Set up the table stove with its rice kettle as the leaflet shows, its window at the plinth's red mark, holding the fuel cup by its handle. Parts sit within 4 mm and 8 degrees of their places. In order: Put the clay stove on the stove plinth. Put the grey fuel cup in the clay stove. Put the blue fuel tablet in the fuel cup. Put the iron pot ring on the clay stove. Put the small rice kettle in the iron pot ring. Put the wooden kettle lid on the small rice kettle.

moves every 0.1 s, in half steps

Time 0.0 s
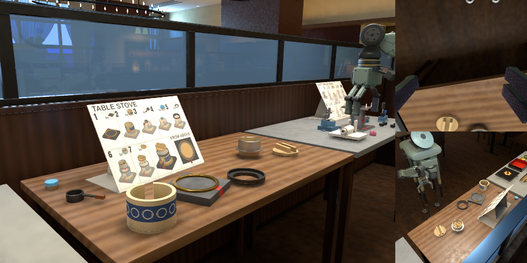C512 R634538514500600500417500445120e701519470

hold
B501501500
B504505502
B507510504
B511516506
B515521507
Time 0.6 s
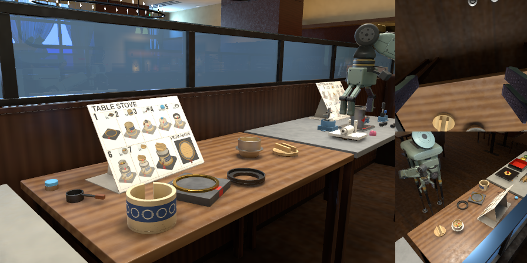C512 R628538514500600500417500444120e696519471

B518526509
B521530510
B523534512
B525536512
B528539514
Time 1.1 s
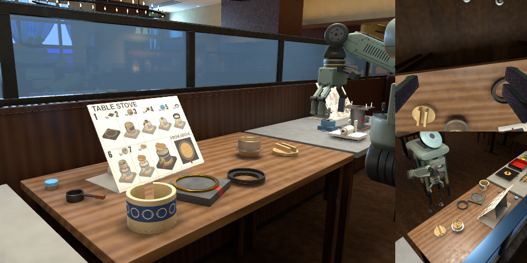C512 R603538512500600500419500441120e672519472

B530542515
B531544515
B530545515
B530544515
B531544516
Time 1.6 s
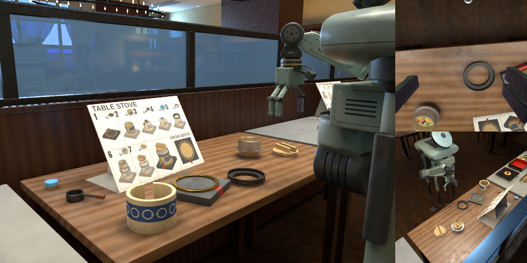C512 R571538510500600500422500437120e638519473

B530543515
B528541514
B527539513
B525535513
B523532512
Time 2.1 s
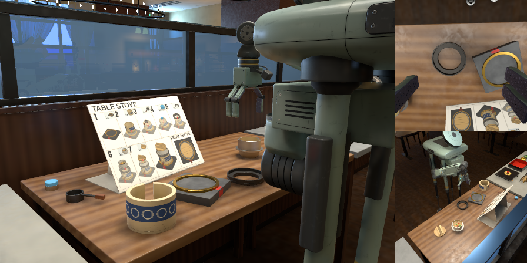C512 R534538504500600500426500433120e607519472

B520529510
B517525508
B514520507
B510514505
B506509503
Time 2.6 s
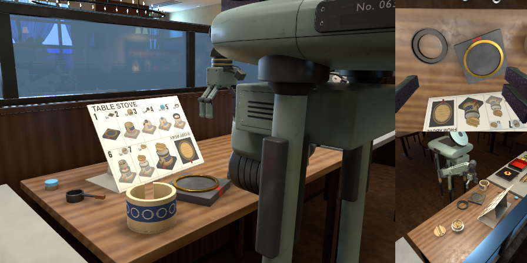C512 R516538501500600500428500430120e589519470

hold
hold
hold
hold
hold
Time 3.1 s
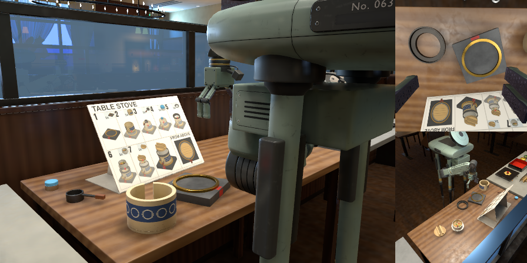C512 R514538500500600500428500430120e588519470

R493504490500500500460e504482486
R483508477500500500460e504468478
R469514455500498500460e499474485
R455520438500494500460e493486499
R443524424500492500460e484488509
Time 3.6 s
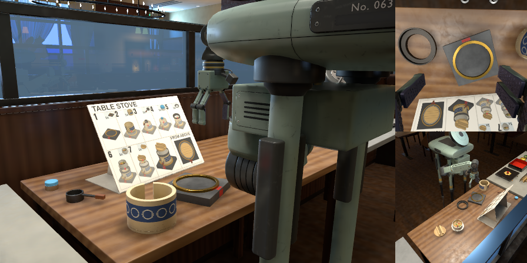C512 R508541492500600500430501429102e588514467

R439526417500488500460e475492518
R438528415498486501460e468500529
R438528415498486501460
R437528413498486501460e450498538
R436528412498486501500e441494538
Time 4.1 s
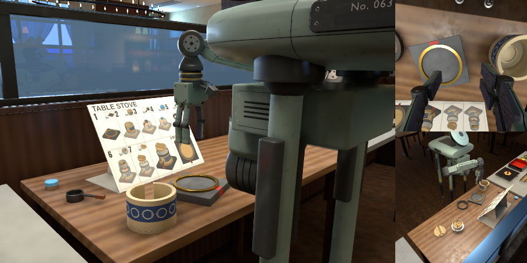C512 R492549470501600501438501421056e578512474

R435530413498486501500e434488538
R437528413498486501500e418498546
R437528413499484503500e407504548
R437528416499486503500e393510546
R437530416498486501500e379516545
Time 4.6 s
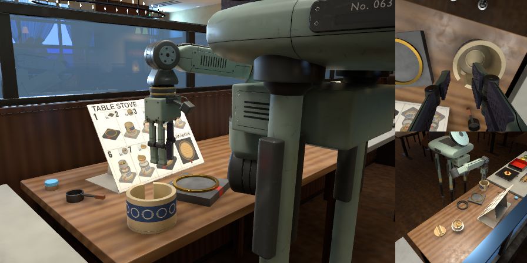C512 R477556449500600501448501414034e555511485

R439534417498488501500e373522539
R448538428498492501500e385528530
R457536441498494501500e406524519
R473530462e443514508
R487524480
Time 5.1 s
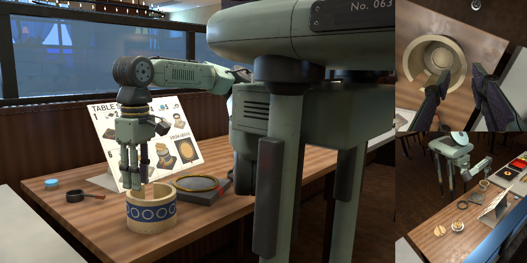C512 R463566430501600500456501410034e528515491

R494512494
hold
hold
R501500502
R501502502
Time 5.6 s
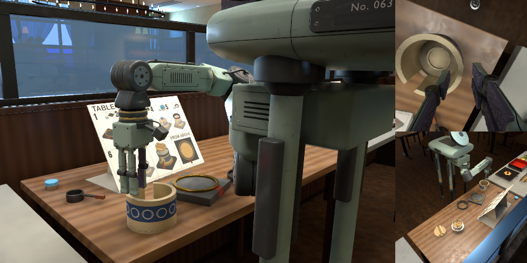C512 R462567429500600500456500410034e527516491

R500508500
R502518499
R502534499
R501544502
R501548502
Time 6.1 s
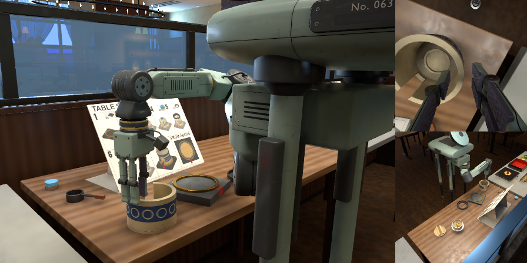C512 R463574429500600500456500410034e527518492

R500544500
R502532499
R500518500
R500508500
hold
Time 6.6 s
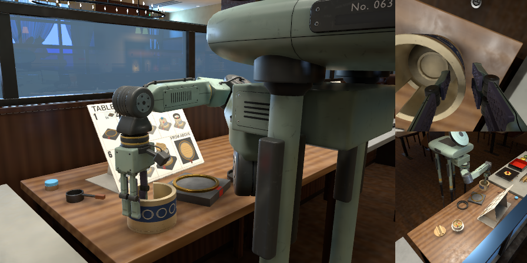C512 R463581429500600500456500410034e526521494

hold
R500500500500500500466
hold
hold
hold
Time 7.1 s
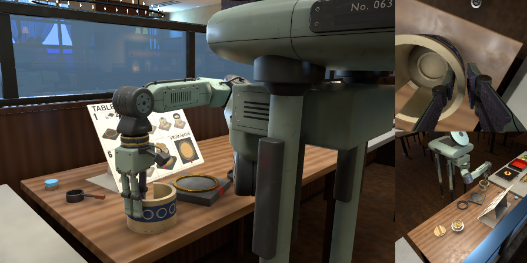C512 R463581429500600500456500410015e526521494

hold
hold
hold
hold
hold
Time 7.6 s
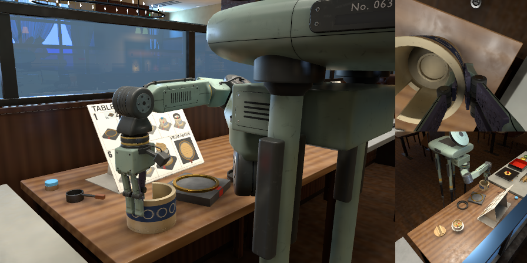C512 R463581429500600500455500411009e526521494

hold
R500486500
R499470503500500500500e509484495
R500448516500514500500
R501434531502530499500
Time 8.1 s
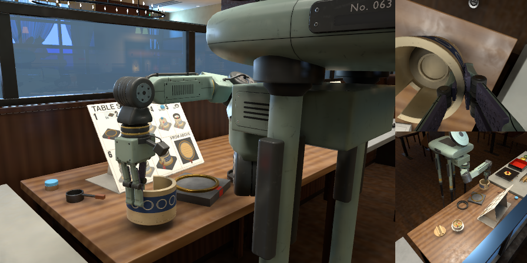C512 R463574431500600499449499414009e529519493

R501436549502548499500
R499456562502560499500e540500499
R501474570502566499500e542510502
R505484572502568499500e549496494
R509486572502568499500e552480483
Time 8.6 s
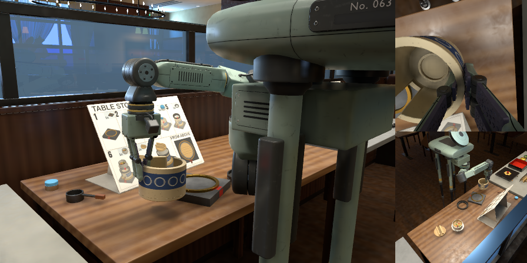C512 R463565448499600498411498455009e541518492

R514488577503568496500e553478480
R518492579501568497500e552480479
R520494580501568497500e550488482
R525494580501568497500e542512493
R529496580501566497500e537516493
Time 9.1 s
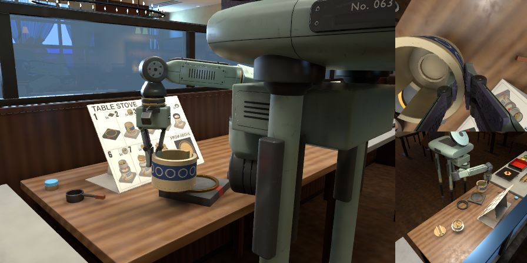C512 R469564469499600498401499517009e556517488

R535498581500568496500
R540496578500568496500
R543496577500568496500
R545498576500568496500
R549500574500568496500e539482472
